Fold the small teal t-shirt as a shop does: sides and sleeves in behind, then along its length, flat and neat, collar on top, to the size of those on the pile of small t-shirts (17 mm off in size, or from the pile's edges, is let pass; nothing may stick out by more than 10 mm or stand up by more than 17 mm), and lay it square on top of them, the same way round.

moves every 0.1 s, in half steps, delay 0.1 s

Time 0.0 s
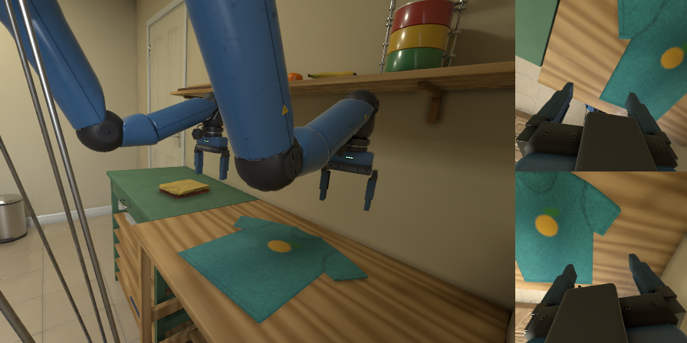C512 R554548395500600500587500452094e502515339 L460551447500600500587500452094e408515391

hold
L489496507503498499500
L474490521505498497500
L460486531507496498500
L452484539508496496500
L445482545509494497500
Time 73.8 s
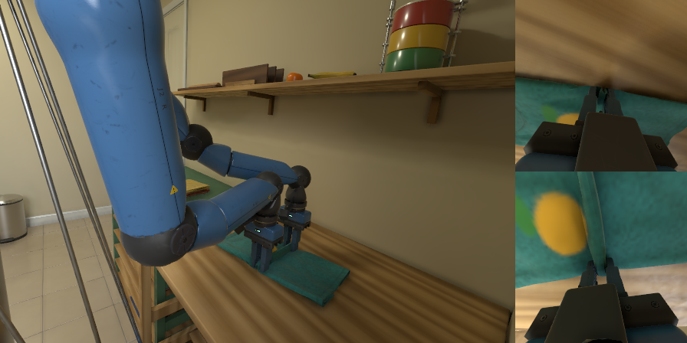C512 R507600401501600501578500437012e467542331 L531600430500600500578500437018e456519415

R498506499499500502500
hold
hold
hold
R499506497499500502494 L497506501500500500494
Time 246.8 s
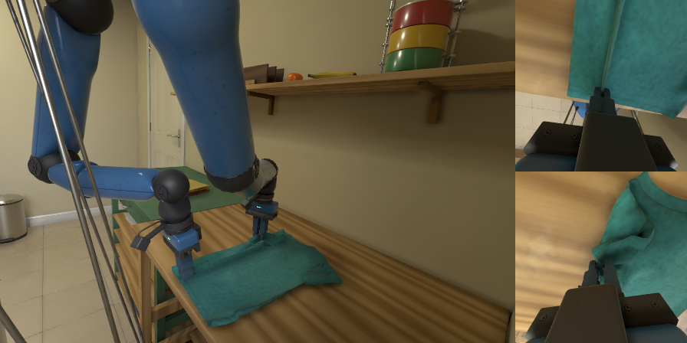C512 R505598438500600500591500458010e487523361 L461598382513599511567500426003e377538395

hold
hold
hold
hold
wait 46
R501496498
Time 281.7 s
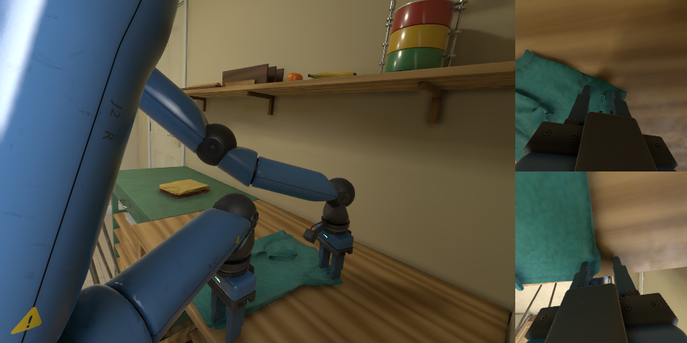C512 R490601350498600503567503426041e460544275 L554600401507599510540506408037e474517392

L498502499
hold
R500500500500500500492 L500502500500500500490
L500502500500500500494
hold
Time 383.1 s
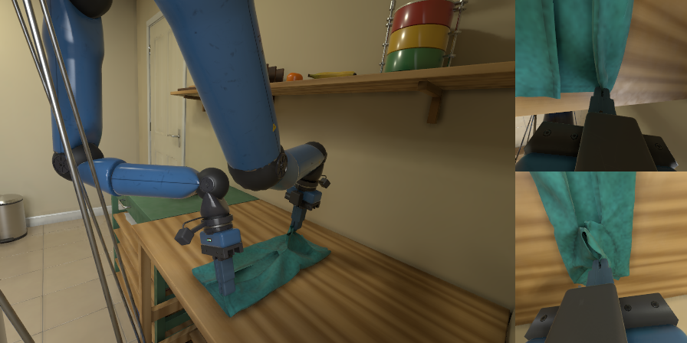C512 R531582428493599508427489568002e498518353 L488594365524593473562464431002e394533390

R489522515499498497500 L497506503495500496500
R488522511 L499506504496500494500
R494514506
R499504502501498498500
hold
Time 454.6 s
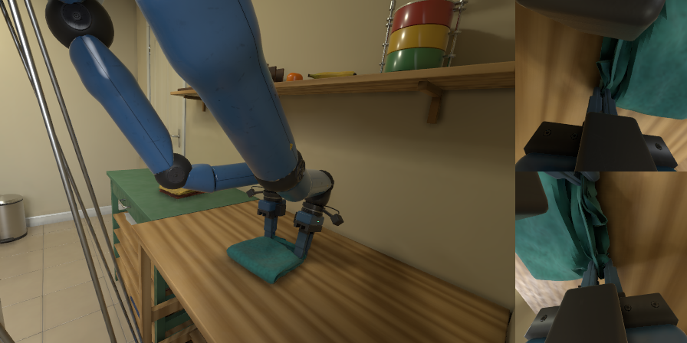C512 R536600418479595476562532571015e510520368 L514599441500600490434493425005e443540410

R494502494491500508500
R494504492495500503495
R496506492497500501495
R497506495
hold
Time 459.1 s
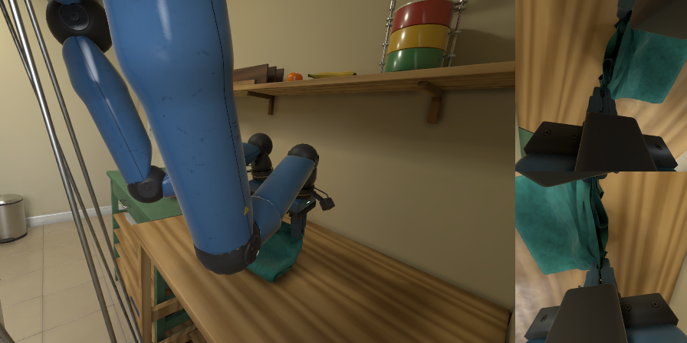C512 R531579412510598519564479574007e489547335 L509576436519597511436521427005e429548400

R490468491511500493500 L491466489511500491500
R492470491511500493500 L491468489511500491500
R494470494509500490500 L491468489509500490500
R494470494510500489500 L490468491509500490500
R494470492512500489500 L490468491511500491500
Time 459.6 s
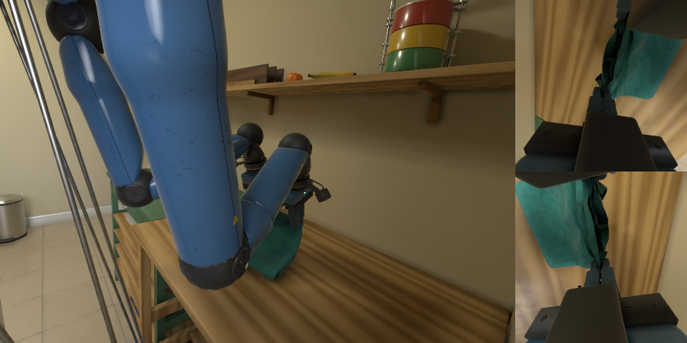C512 R529570410519594528562466571007e485549329 L507567433528594521438534429005e424549397

R492470491511500491500 L490468491511500491500
R492470491511500491500 L491466489512500489500
R494468494512500489500 L491468489512500489500
R494468494512500489500 L492468491511500491500
R494470494511500491500 L494468494511500491500
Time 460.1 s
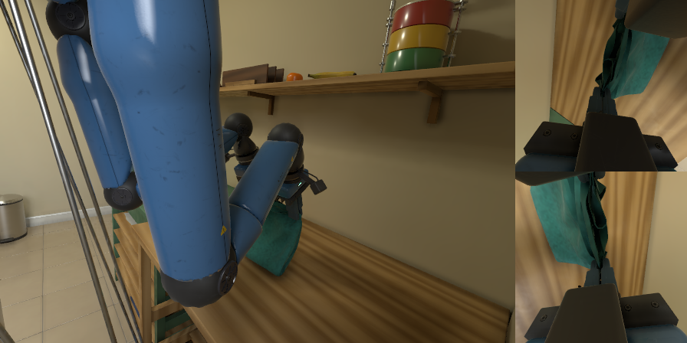C512 R527562408527588539558453566007e482551323 L504558430536588531442547434005e419551394

R496472494509500490500 L494470494511500491500
R497470497509500490500 L496470494509500490500
R497472497509500492500 L497472497509500492500
R499472497509500492500 L497474497509500492500
R500472500509500492500 L497472497509500492500
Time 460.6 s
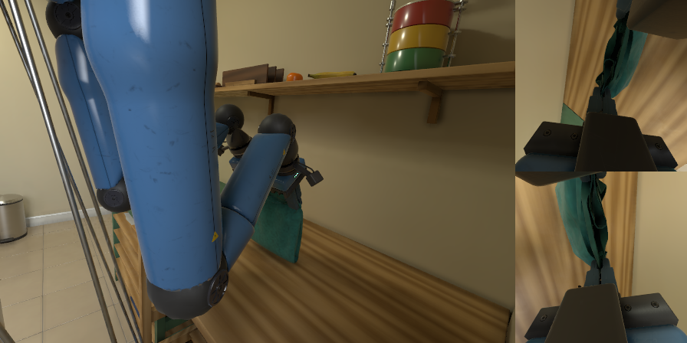C512 R527554407534582546554443562007e480552320 L503550429543582539446557439005e417551392

R500474500509500492500 L497472497509500492500
R498474499508500494500 L499474497506500494500
R499474497506500494500 L499474497506500494500
R501474498506500494500 L499474497508500494500
R500476500506500494500 L498474499508500494500
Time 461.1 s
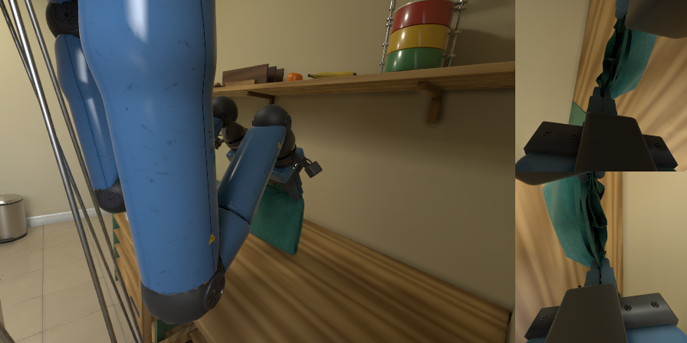C512 R526547407539576552550435557007e479552319 L502543428548576544450565443005e416551391

R498476499506500494500 L498474499506500494500
R498476499506500494500 L501476498506500494500
R500476500506500496500 L500476500506500496500
R500478500506500496500 L500478500506500496500
R500486500 L500488500
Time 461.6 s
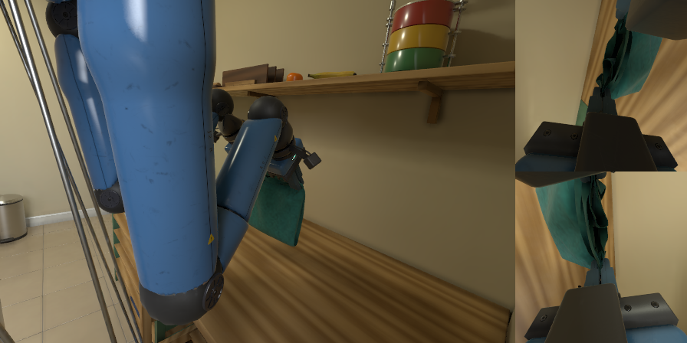C512 R526540407542571556547430554007e478552319 L502536428551571548453570447005e417551391

hold
hold
hold
hold
hold
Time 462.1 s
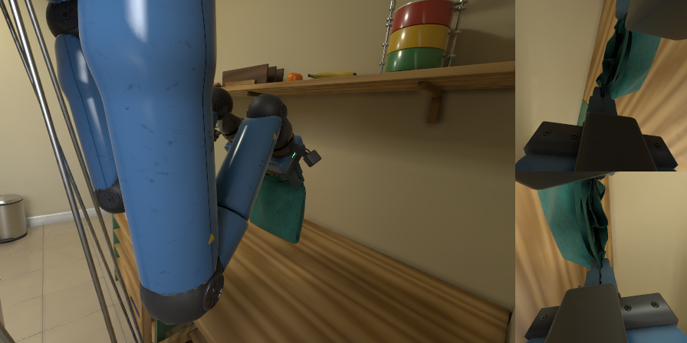C512 R526540407543571556547429553007e479552319 L502536428552570549453571447005e417551391

hold
hold
hold
hold
hold
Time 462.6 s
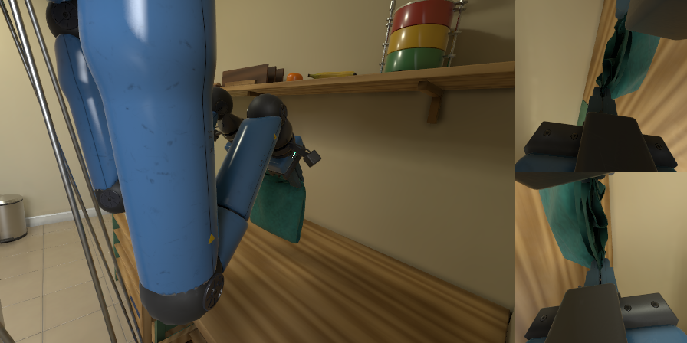C512 R526540407543571556547430553007e479552319 L502536428552570549453571447005e417551391

B500502500
B499506501
B497511502
B496517504
B495523505
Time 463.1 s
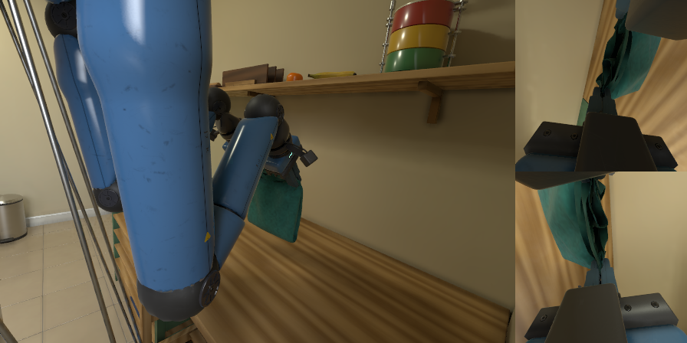C512 R523540410542571557547430554007e475552322 L499536431551571549453571447005e413551393

B494529506
B493534506
B492538507
B491541508
B490544509
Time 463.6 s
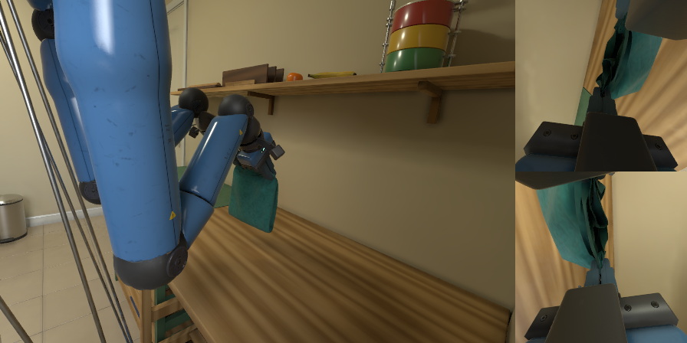C512 R504540424541571558545430555007e459552335 L480536445550571550455571446005e395551405

B489547510
B489550510
B488553511
B488554511
B488554511
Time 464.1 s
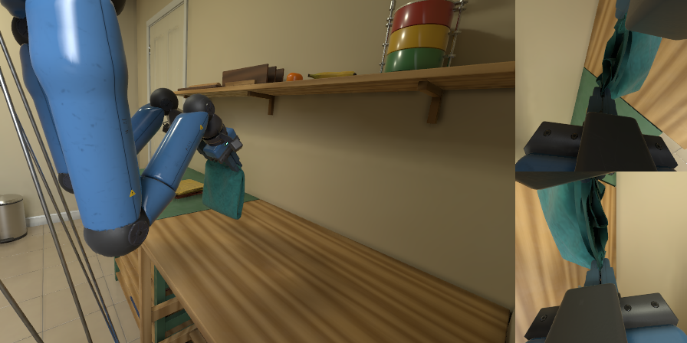C512 R477540444538571559543430557007e436552353 L451536463548571552457571444005e369551420

L498498499 B488554511
B488554511
B488553510
B489551510
B489548510
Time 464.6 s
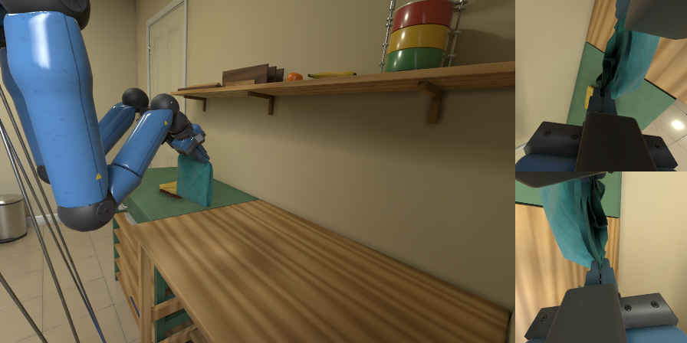C512 R447540464536571561540429558007e410552371 L421536482546570554460571442005e340551435

B490546509
B491543508
B492539508
B492534507
B493529506
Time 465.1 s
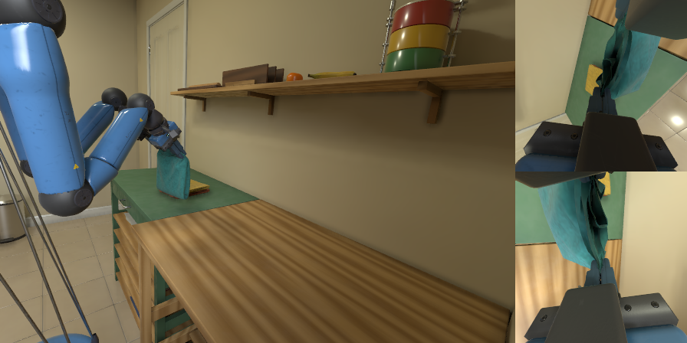C512 R424540478534571562538430560007e390552384 L397536496544570556461571441005e318551446

B495524505
R503500497 B496519504
B497514503
B498508502
B501504500
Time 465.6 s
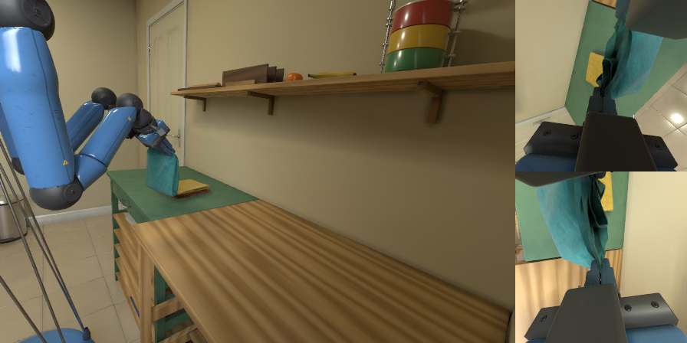C512 R414540484533571562538429560007e381552389 L387536501543570556462571440005e308551450

B505507500
B512517500
B519528500
B526538500
B531545500
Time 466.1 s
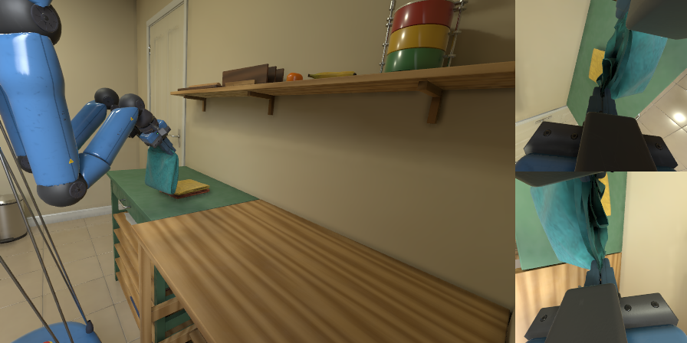C512 R411540495533571563538429560007e377552402 L384535513543570557462571441005e305551464

B534550500
B535551500
B534550500
B532546500
B528541500
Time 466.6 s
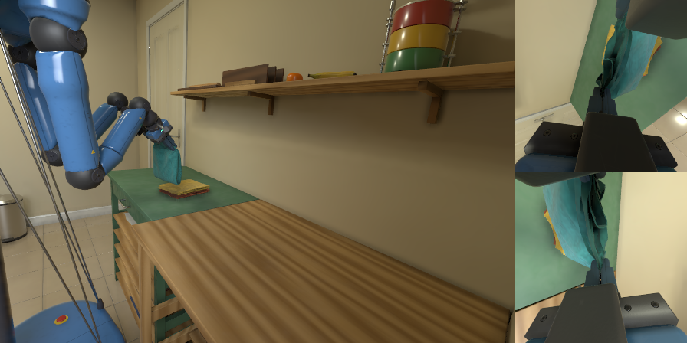C512 R401540529533571562538430560007e368552434 L374536546543571556462571440005e295551496

B523534501
B517525501
B510515500
hold
hold
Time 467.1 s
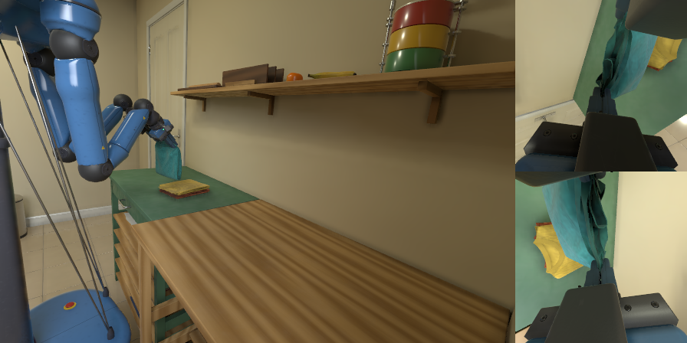C512 R396540544533571562538430560007e364552448 L369536561543571556462571440005e291551510

hold
hold
hold
hold
hold
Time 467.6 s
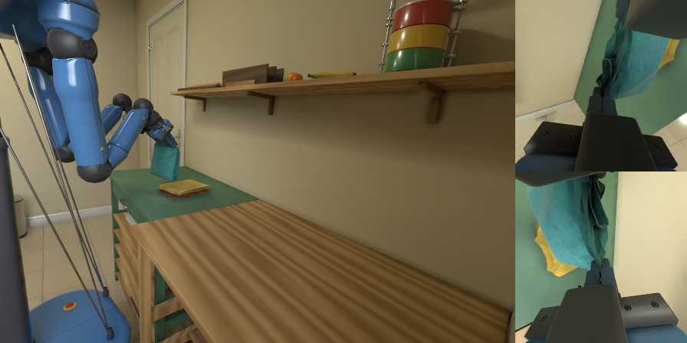C512 R397540543533571562538430560007e364552448 L370536560543571556462571440005e291551509

hold
hold
hold
hold
hold
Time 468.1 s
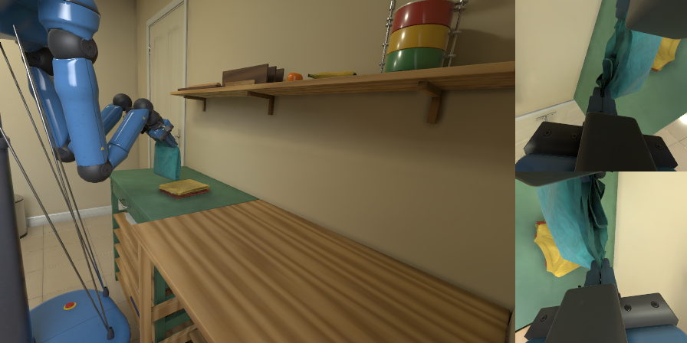C512 R397540542533571562538429560007e364552448 L370536559543570556462571440005e291551509

hold
hold
hold
hold
hold
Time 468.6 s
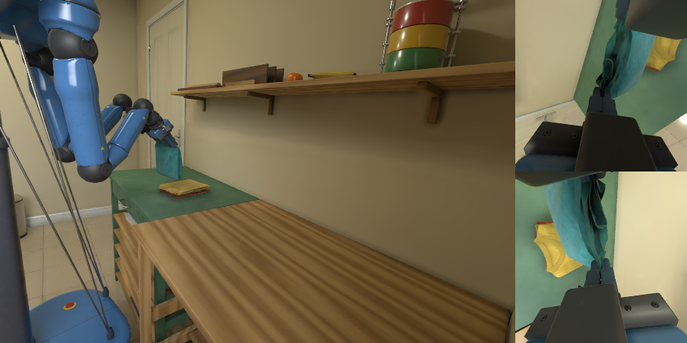C512 R397540542533571562538429560007e364552448 L370536559543570556462571440005e291551509

hold
hold
hold
hold
hold
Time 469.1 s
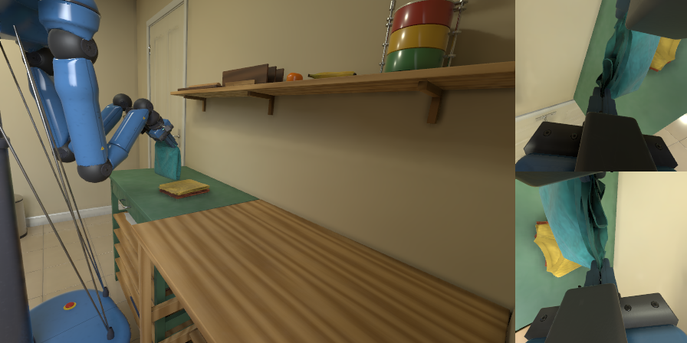C512 R397540543533571562538429560007e364552448 L370536560543570556462571440005e291551509

hold
hold
hold
hold
R516500509 L516500509
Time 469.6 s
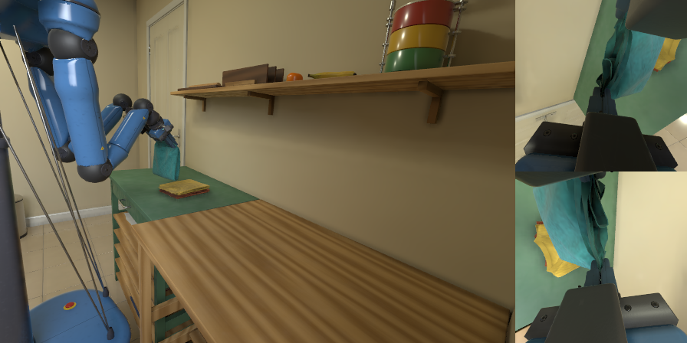C512 R397540543533571562538429560007e364552448 L370536560543570556462571440005e291551509

R532500517500502500500 L534500519500502500500
R539500521 L541500524
R539500523 L539500523
R536500520501502498500 L537500521501502498500
R534498518 L534500519
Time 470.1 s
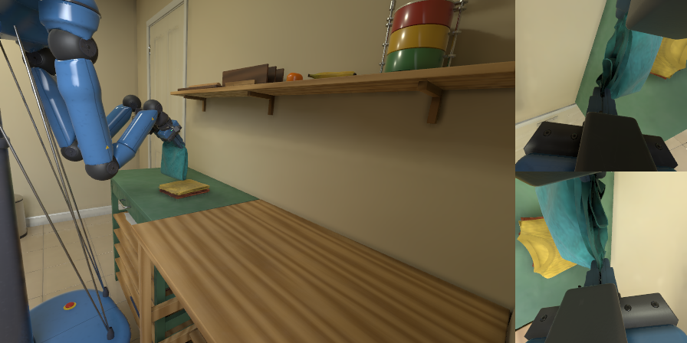C512 R407540548534571562538429560007e367551454 L380536565544571556461571441005e299549513

R532500517 L532498519
R532500519 L532500519500502500500
R532502519502502501500 L534502519
R529502520 L533502521
R530502518 L529502520
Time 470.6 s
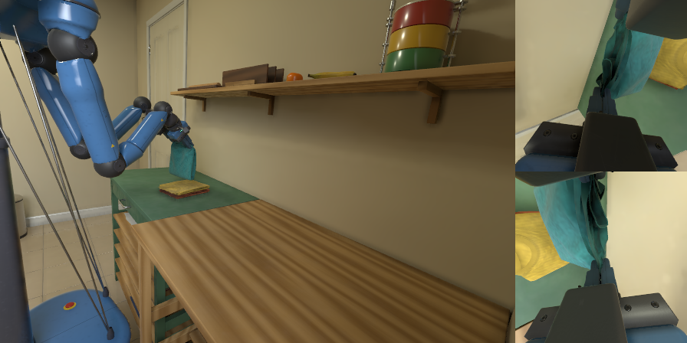C512 R415541553535571562539429559007e371549459 L389537571544571555461571441005e306547516

R528500518 L527500519
R526500517 L526500517
R524502516 L524502516
R524504518 L524504516
R524506516 L526506517
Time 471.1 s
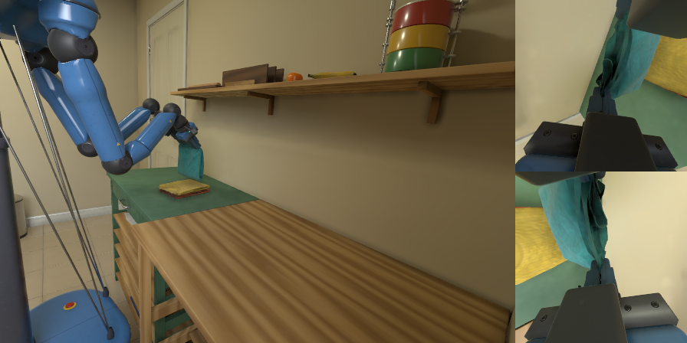C512 R423542559535570562539429559007e374547464 L396537576545571555461571441005e312545519

R524508516 L524508516
R524508516 L522508518
R522510516 L522510518
R522510516 L522512516
R522512516 L520512515
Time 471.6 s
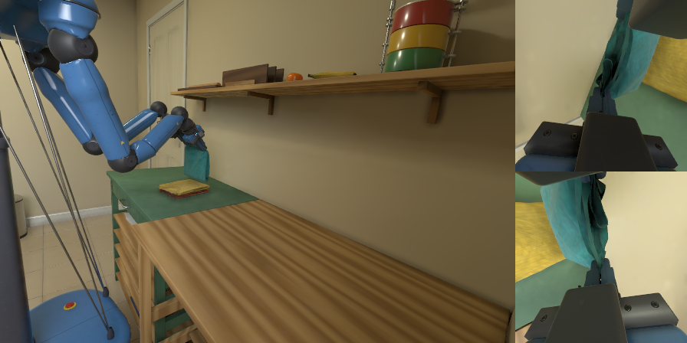C512 R429544563535570562539429559007e377546467 L403540581545571555461571441005e315542522

R520514515 L520512515
R518514514 L518514514
R518514514 L518514514
R518514516 L517514514
R515514513 L515514513
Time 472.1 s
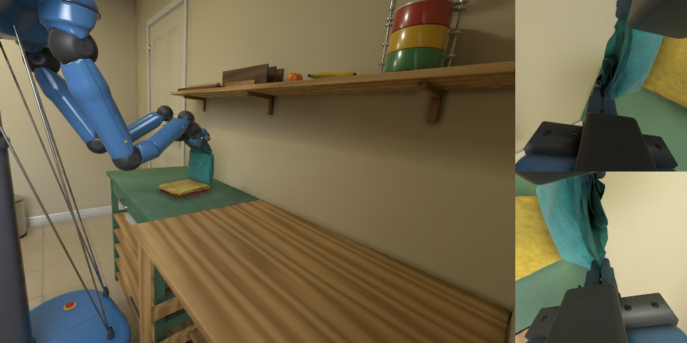C512 R435549568535570562539429559007e380544470 L408544586545571555461571441005e318541524

R508510507 L508510507
R502506501 L503506503
R500504500 L500506500
R498506499 L499506497
R498508499 L499506497
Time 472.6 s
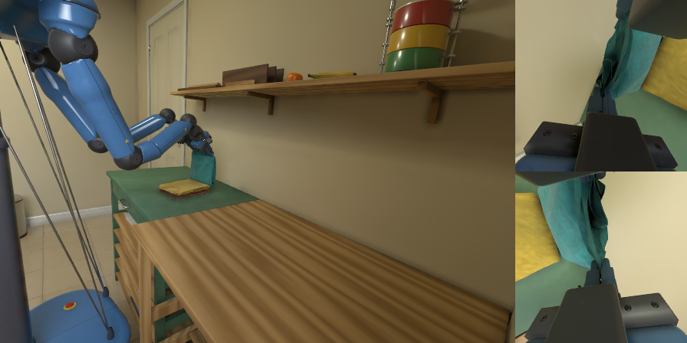C512 R436551569535570562539429559007e380544470 L410547587545571555461571441005e318541524

R500508500 L498508499
R501508498 L498508499
R499508497 L498508499
R497508497 L497510497
R496510494 L496510494
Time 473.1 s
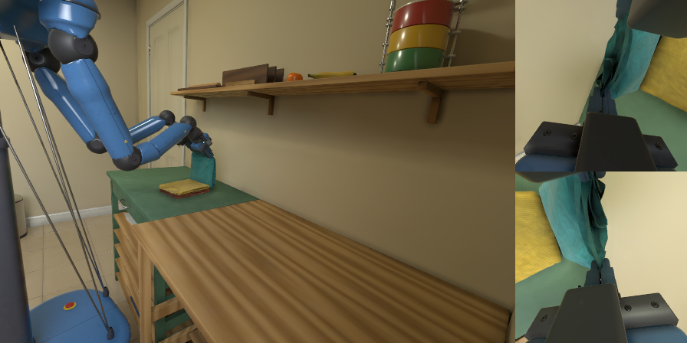C512 R436554569535570562539429559007e379545469 L409550586545571555461571441005e317541523

R494510492 L495510490
R493510489 L492510487
R490512486501500498500 L489512484501500498500
R487512483 L485512480503500499500
R485512480503500499500 L484512478503500499500
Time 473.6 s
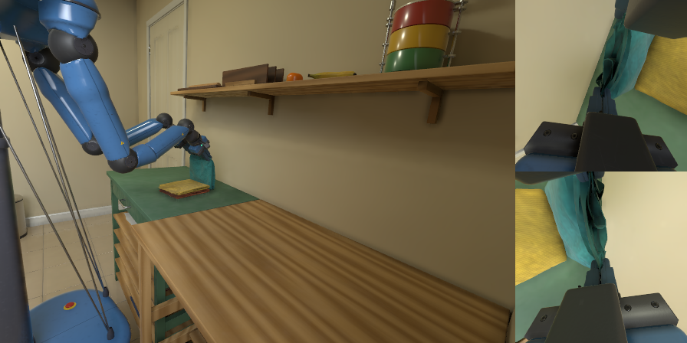C512 R434557565535570562539429559007e377547464 L407553582545570556461571442005e313544520

R484512478503500497500 L483514475503500497500
R484514478503500497500 L483514475
R486514479 L483514475503500499500
R486514479503500499500 L484514478503500499500
R485514480 L486516479503500499500
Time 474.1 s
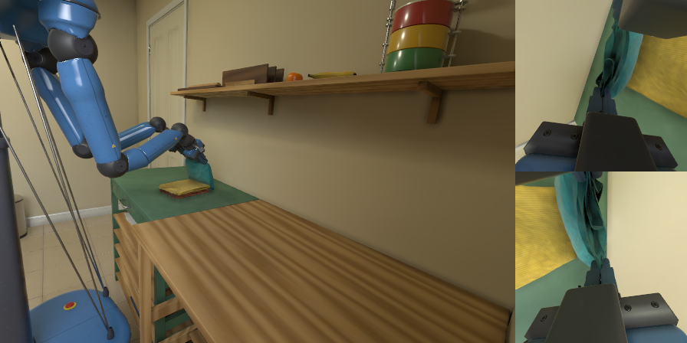C512 R430561559537568564538427556007e372550456 L402557576546568557462573444005e306547516

R487516483503500499500 L486516479503500499500
R487516481503500497500 L484518478503500497500
R485516480503500497500 L483518480503500497500
R485516480503500499500 L483518480503500499500
R485516480505500497500 L486518479503500499500
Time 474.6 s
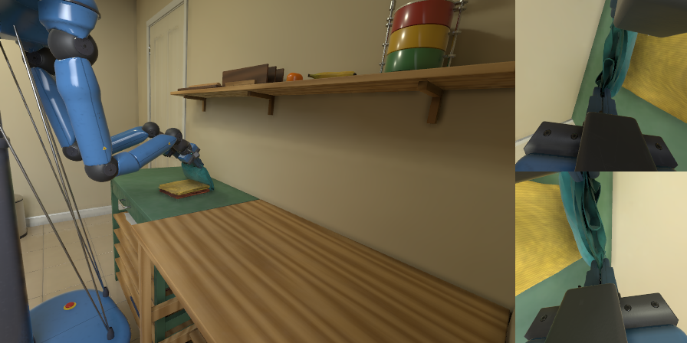C512 R426566554538566565537425555007e367551449 L398562570547566559463575445005e298550512

R487516481 L486516479503500497500
R491510489 L489510488
R497502497
L500500500
hold
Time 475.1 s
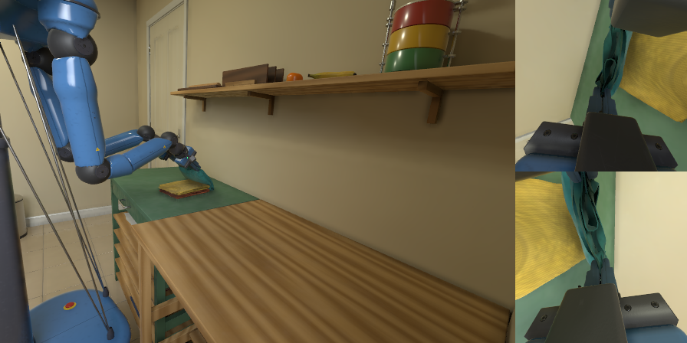C512 R424568552538564566536423553007e365552445 L396565567548564560464577446005e294551510

hold
hold
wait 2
L500500500
hold
R496500492 L496500494
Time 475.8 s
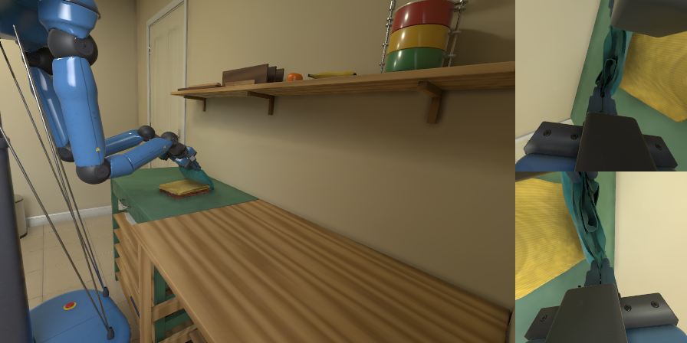C512 R424568552538564566536423553007e365552445 L396565567548564560464577446005e295551510

R492500487 L492500487
R490500486503500499500 L489502484503500499500
R490500486 L488502486
R490504486 L490504486
R492504487 L492506485
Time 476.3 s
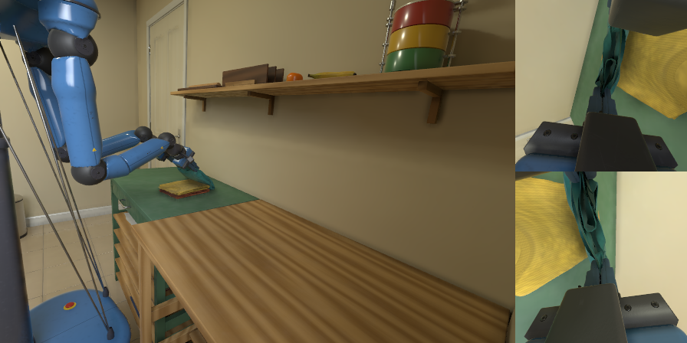C512 R422569548539564567536423553007e363552440 L394565564549563560465577447005e291551509

R492504487501500498500 L492506487
R492506487 L491506489503500499500
R491506489503500499500 L490506486
R491508489 L490508486
R493510489 L491510489503500499500
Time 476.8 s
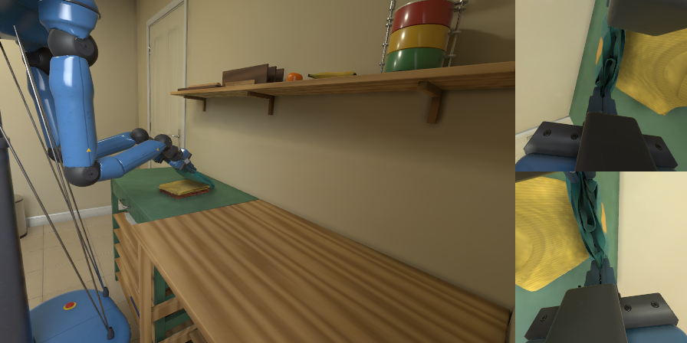C512 R419570545539562568535422552007e361552436 L391567560549562561465578448005e287552507

R493510489503498499500 L493512489
R493512489 L493514489
R493514489503500499500 L491516489501500498500
R492516491503500497500 L491518489503500497500
R492516491 L492516491
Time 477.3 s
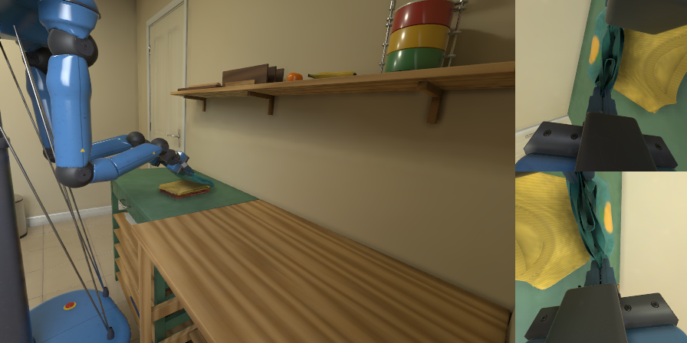C512 R418574542539561569534421551007e358552431 L389571557550561562466579449005e282552506

R496508494 L496510494
hold
R500500500
hold
hold
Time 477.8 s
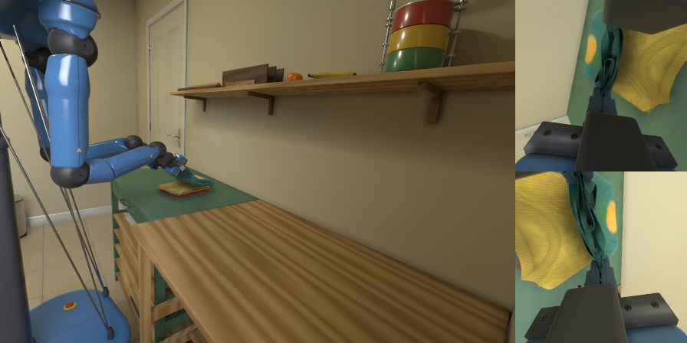C512 R417576541540560569533420550007e358552430 L388573556550560562466580450005e282552506

hold
hold
R499500502
hold
hold
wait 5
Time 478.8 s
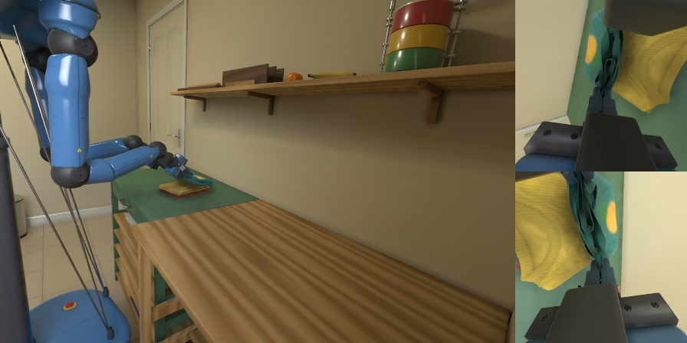C512 R417576541540560569533420550007e358552430 L388573556550560562466580450005e282552506

hold
R496504494 L496504494503500499500
R493508489503500499500 L491508489
R491508489 L491510489
R490508491503500499500 L491510489503500499500
R492510491503500499500 L493512489
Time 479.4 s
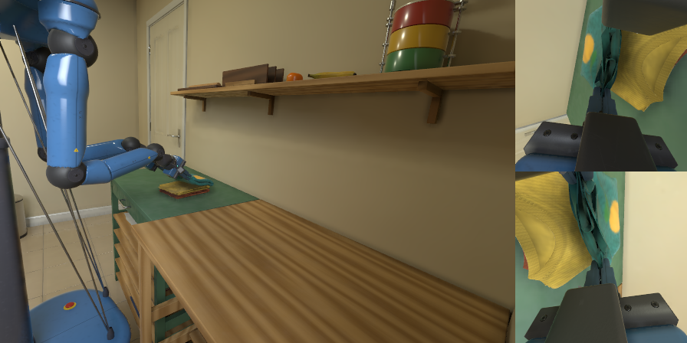C512 R415578539540559570533419549007e356552427 L386575554550559563467581451005e279552505

R494512492503500499500 L493514489503500499500
R494510492503500499500 L492514491
R494510492 L494512494501500498500
R496512492503500499500 L494512494501500498500
R496512494503500497500 L494514492503500499500
